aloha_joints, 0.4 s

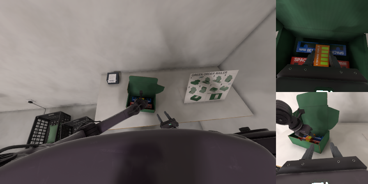R joints -4 53 -86 95 66 1 46, 325 -213 927, 92 25 -31, 26 -97 0, 54. L joints 22 3 -69 63 8 -50 52, 490 -74 848, 52 -11 -85, -21 -98 0, 46. Torso joints 939. Base. Head -5 59. Camera 121 -9 1635, 51 -5 -86, -9 -100 0
[0.390, 0.059, -1.200, 1.091, 0.138, -0.869, 0.905, 0.42, -0.062, 0.929, -1.508, 1.651, 1.150, 0.014, 0.798, 0.49, 0.939, 0.000, 0.000, 0.000, -0.091, 1.027]

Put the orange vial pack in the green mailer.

[0.390, 0.058, -1.200, 1.091, 0.138, -0.868, 0.905, 0.58, -0.062, 0.927, -1.508, 1.649, 1.148, 0.014, 0.800, 0.37, 0.939, 0.000, 0.000, 0.000, -0.094, 1.027]
